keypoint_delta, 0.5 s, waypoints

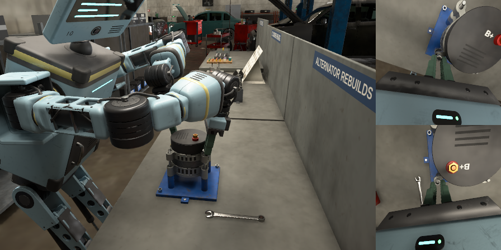R 54 394 755, -20 98 0, -2 0 100, 12. L -57 390 886, 21 98 0, 2 0 -100, 12. Base. Camera 1397, -1 38 92, 100 2 0

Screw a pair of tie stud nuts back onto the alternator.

R500500500500500512500500488 L497499496500500511500500489 B500500500
